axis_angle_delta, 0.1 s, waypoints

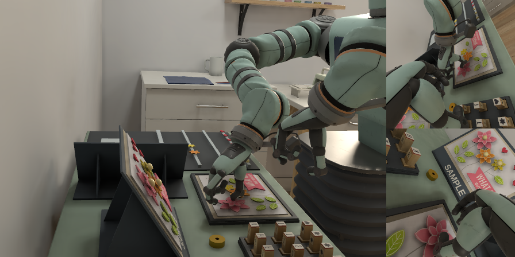R 473 231 820, 6 4 -100, 86 50 7, 22, tips 14 15 90, 14 63 91, 5 36 62. L 398 360 934, 0 0 -100, -47 88 0, 25, tips 13 -13 91, 13 -65 92, 6 -36 63. Base. Camera 658 920 1152, -17 -95 -26, -99 16 5

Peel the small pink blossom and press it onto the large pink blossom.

right position: -0.1 -2.0 1.5; rotation: 0.36 -0.93 -0.10 0.2; gripper: 2.2; thumb: 0.1 -0.1 0.1; index: -0.1 0.0 0.0; middle: 0.0 0.0 0.0
left position: 0.0 0.0 0.0; rotation: 0.79 -0.61 0.00 0.1; gripper: 2.6; thumb: 0.1 0.0 0.0; index: 0.0 0.0 0.0; middle: 0.0 0.0 0.0
base: 0.0 0.1 0.0
